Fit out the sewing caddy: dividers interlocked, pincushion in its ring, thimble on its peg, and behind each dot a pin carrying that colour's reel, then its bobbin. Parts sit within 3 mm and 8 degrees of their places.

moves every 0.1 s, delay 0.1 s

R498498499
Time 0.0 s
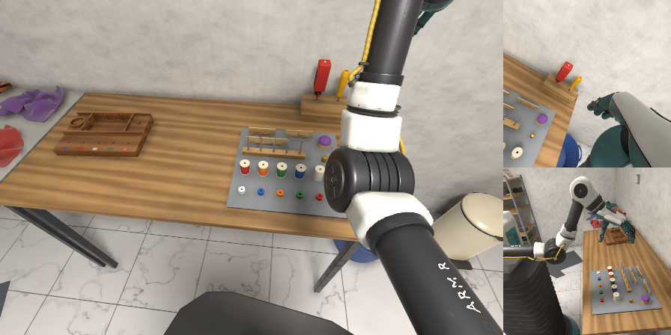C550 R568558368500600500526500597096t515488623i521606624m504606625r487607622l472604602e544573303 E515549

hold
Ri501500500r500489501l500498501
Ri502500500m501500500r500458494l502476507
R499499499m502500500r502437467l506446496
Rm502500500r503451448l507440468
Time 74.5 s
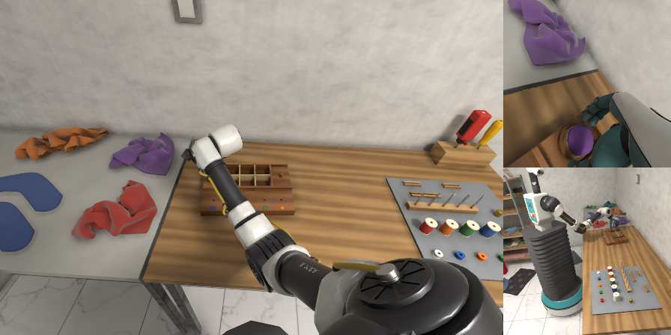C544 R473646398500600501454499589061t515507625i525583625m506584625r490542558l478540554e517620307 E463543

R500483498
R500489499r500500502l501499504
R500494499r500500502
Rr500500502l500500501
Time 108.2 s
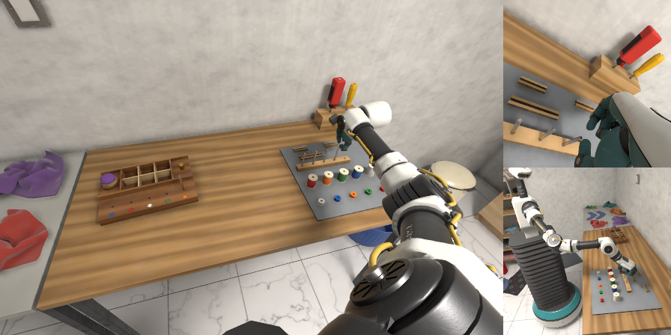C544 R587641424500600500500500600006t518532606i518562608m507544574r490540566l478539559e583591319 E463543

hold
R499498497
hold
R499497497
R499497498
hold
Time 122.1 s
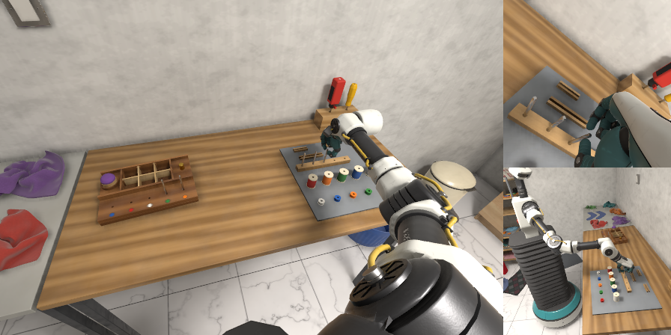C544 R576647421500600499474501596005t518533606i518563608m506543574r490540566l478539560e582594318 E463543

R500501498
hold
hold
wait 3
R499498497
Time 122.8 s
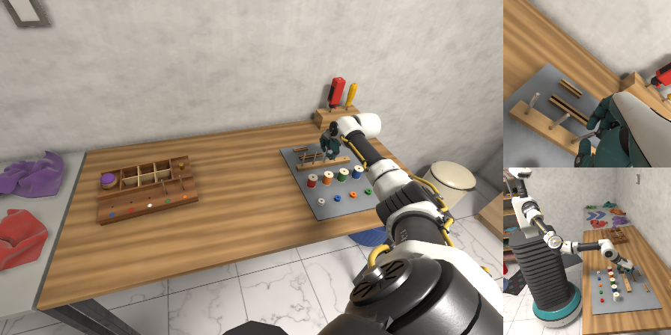C544 R576649421500600500474500596005t518533606i518563608m506543574r490540566l478539560e581595318 E463543

hold
R499497498
hold
hold
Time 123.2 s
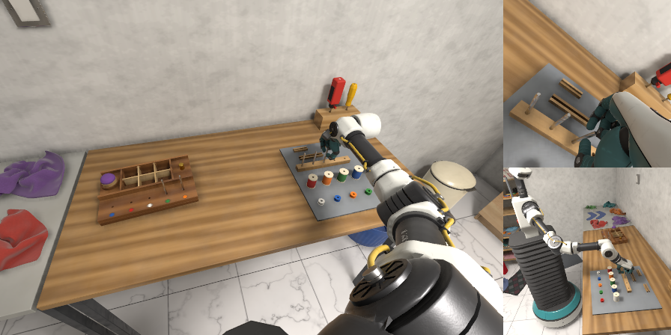C544 R575649421500600500474500596005t518533606i518563608m506543574r490540566l478539560e581595318 E463543

Rt500504500i501495500
hold
Ri501495500
Ri500495500
Rt499501500i500495500
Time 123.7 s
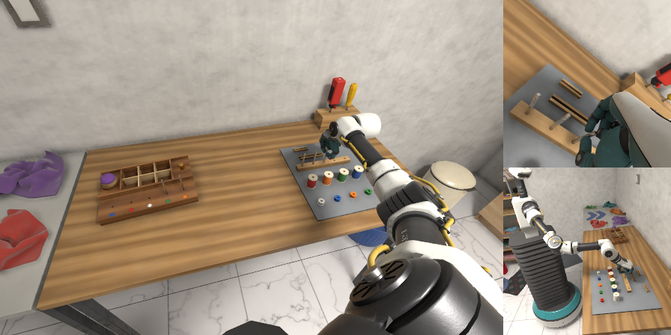C544 R575649421500600499474500596000t518536607i519558608m506543574r490540566l478539560e581595318 E463543

Rt499502500i500495500
Rt500498499i500499499
Rt501501498i501498498m500500499r500500499l501500499
Rm500500497r500500497l501500497
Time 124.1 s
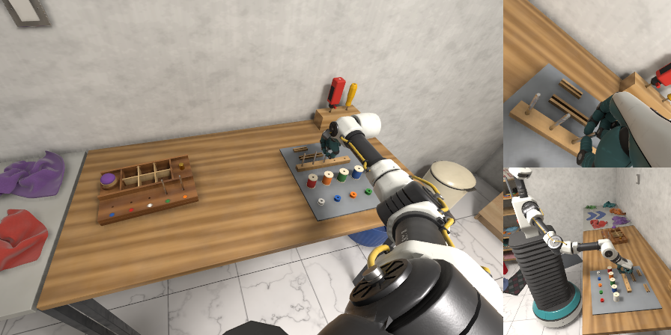C544 R575649421500600500474500596000t517536607i519554609m506543574r490540566l478539560e581595318 E463543

Rt500503499i500497499
Rm500500497r500500497l500500497
Rm500500497r500500497l500501498
Rm500500497r500501498
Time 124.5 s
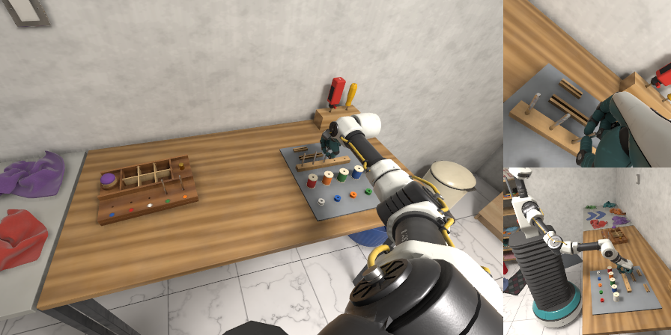C544 R575649421500600500474500596000t518536606i519554608m506543570r490540563l479539556e581595318 E463543

Rl500501499
R500494498
R500487498
R500475498
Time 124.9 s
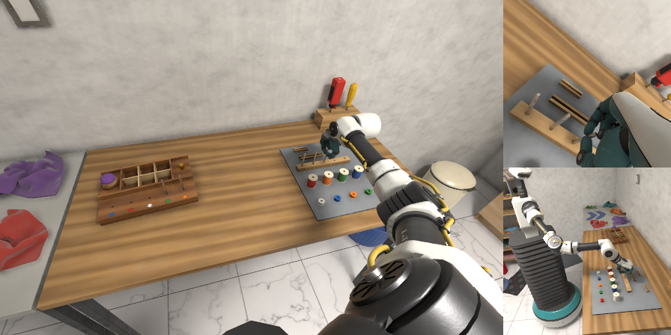C544 R575649421500600499474500596000t518536606i519554608m506543568r490541561l479540555e581595318 E463543

R499464498
R494455496
R485451493501498500500
R472456489501494500500
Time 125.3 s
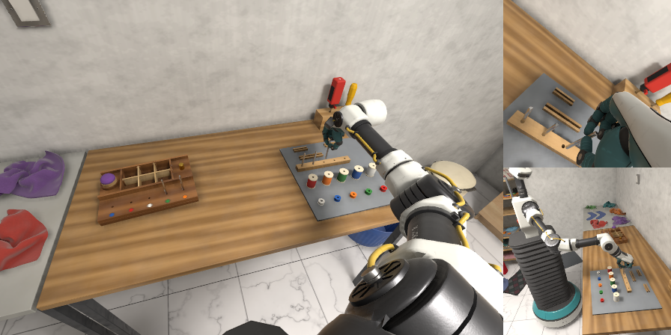C544 R575636421500600500474500596000t517536606i519553608m506543568r490541561l479540555e587589317 E463543

R459466486500491500500
R450477483500490500500t501503499
R446484482501490500500i501497498r500501499
R445490482501489501500i501496498m500501499r500501498l500500499
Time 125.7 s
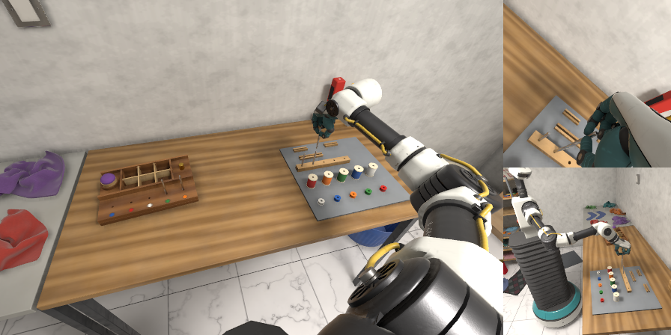C544 R560622417500600501464499593000t518537606i519553608m506543568r490541561l479540555e591582316 E463543

R444493482501489501500t501504499m500501498l500501498
R444496482501489501500r499500498
R444497482501489500500t500503499i500497498
R444497482501489500500t500502499m500500501r500500501l501500501
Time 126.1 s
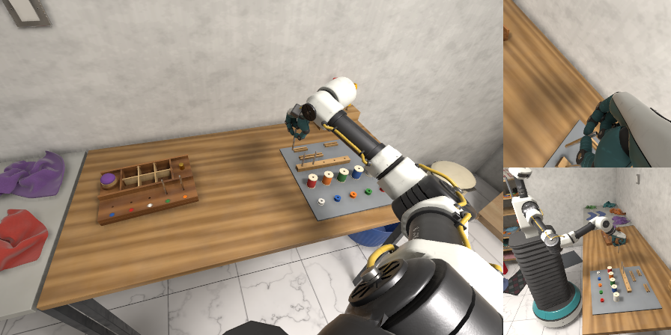C544 R537620409500600503450498587000t518537606i519553608m506544566r490542559l478541553e585591317 E463543

R443497482501489500500l501499501
R444498482500489501500
R445498482500489501500m500500501r500500501l500499501
R445497482501489500500
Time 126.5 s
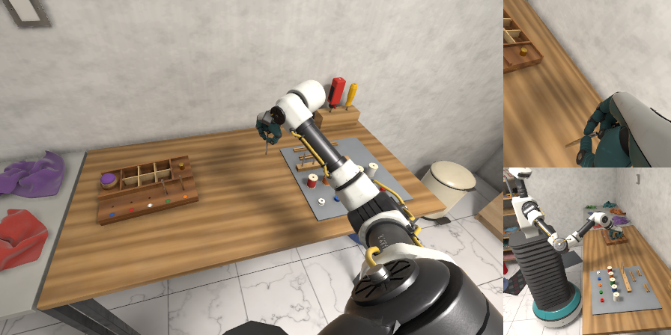C544 R515620402499600504437496578000t518537606i519553608m506544567r490542559l479540554e567605319 E463543

R444497482501489500500
R444497482501489500500
R445497482501489501500
R446497482501489501500
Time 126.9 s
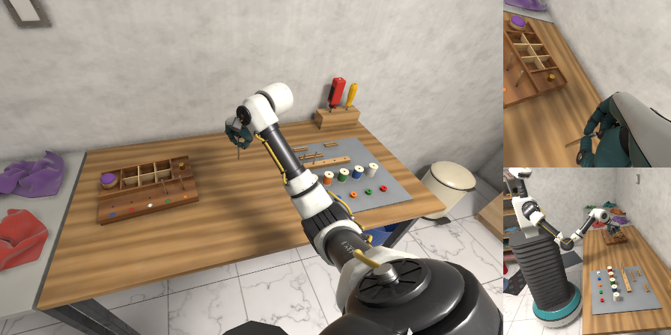C544 R492619395498600504426495567000t518537606i519553608m506544567r490542560l478540555e544613318 E463543

R445497482501489501500
R444498482501489500500
R445498482501490500500
R445498482501490501500
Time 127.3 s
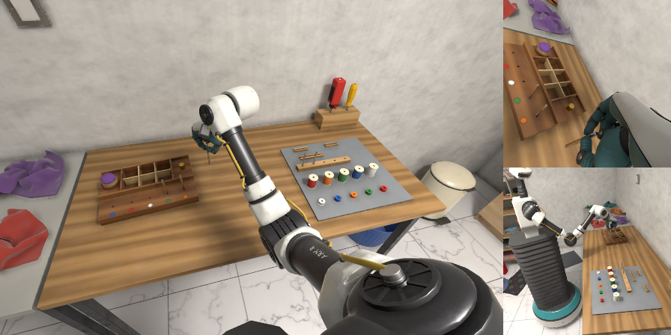C544 R470619389496600505416494554000t518537606i519553608m506544567r490542560l478540555e521615315 E463543

R445499481501489501500
R446503482501489501500
R446508482501489501500
R449515483501490501500
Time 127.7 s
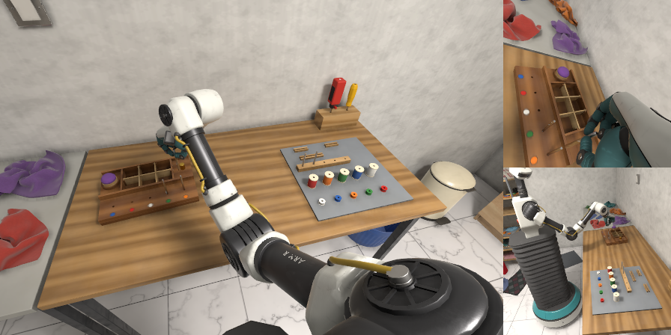C544 R447619382494600505409493541000t518537606i519553608m506544567r490542560l478540555e503612310 E463543

R452523484501491501500
R461531487501493501500
R473536490501495501500t501503499
R485535494501497501500r500500499l500501499
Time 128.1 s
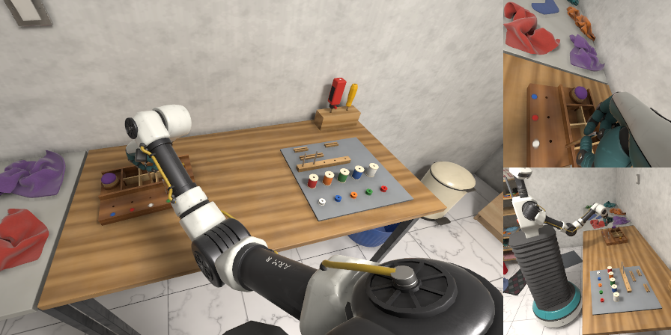C544 R428629376493600505405492529000t518537606i519553608m506544567r490542560l478540555e492608304 E463543

R493528496t501504498i501496498m500500499
R498516498m500500498r500500498l500501499
R500507498l501500499
Rt500503499i500497498
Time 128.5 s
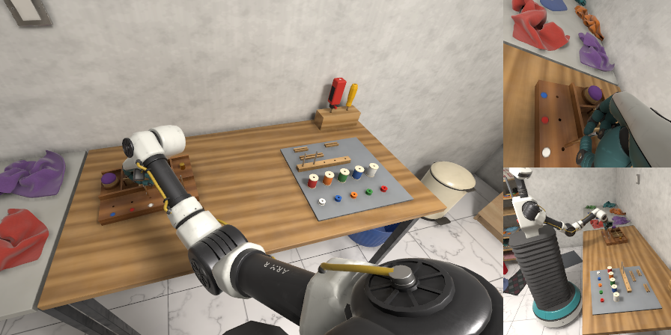C544 R424641374492600505404491526000t518537606i519553608m506544566r490542559l478541554e492610302 E463543

Rm500500501r500500501l501500500
Rm500500502l500500501
hold
Rt501502499r500500501
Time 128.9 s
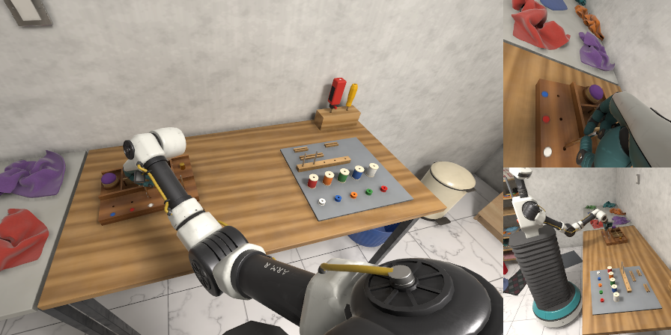C544 R424642374492600505404491526000t518537606i519553608m506544566r490542559l479541553e492610301 E463543

R501498500
hold
hold
hold
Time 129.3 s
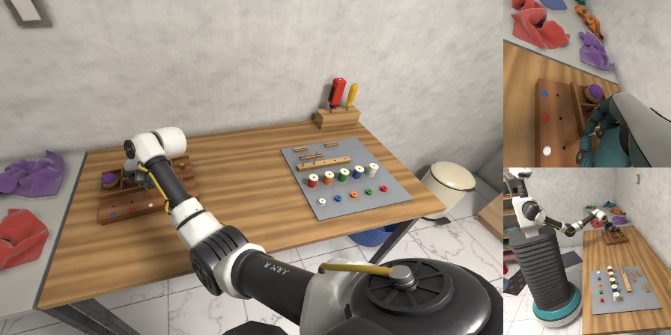C544 R424642375492600505404491526000t518537606i519553608m506544567r490542560l478541554e492610302 E463543

R500501499
R501503500
R501503500
R500502500
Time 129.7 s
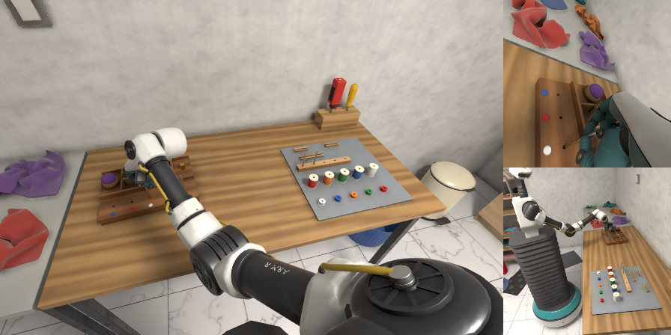C544 R424643375492600505404491526000t518537606i519553608m506544567r490542560l478541554e493610302 E463543

R499502499
R499501499
R499501499
R500501499
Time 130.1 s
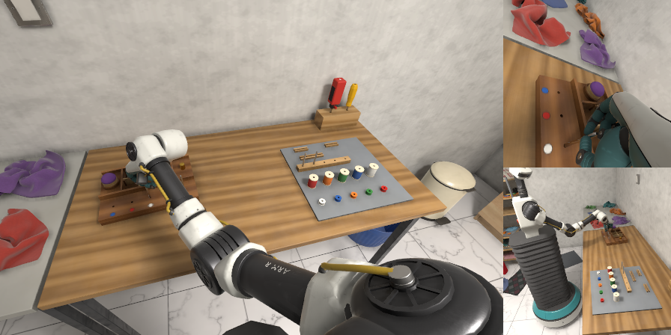C544 R424644375492600505404491526000t518537606i519553608m506544567r490542560l478541554e493610302 E463543

Rt500503499m500500501
hold
hold
R498502498501500498500
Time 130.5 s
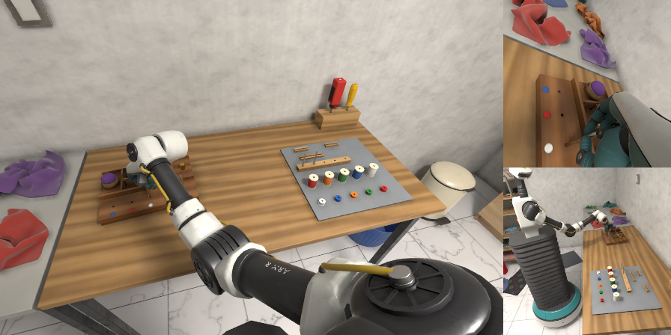C544 R424645375492600505404491526000t518537606i519553608m506544568r490542560l478541554e493610302 E463543

R497504497501499496500
R498505497
R499503499501500498500
R500502499
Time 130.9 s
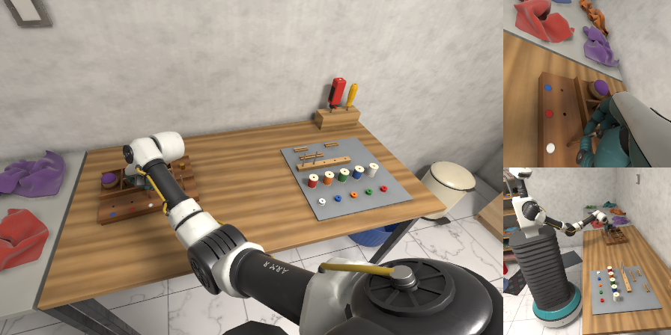C544 R423647375495600506403494525000t518537606i519553608m506544568r490542560l478541554e492609302 E463543

hold
hold
Rt500501499i500498499
R500497498t499500500i500499500
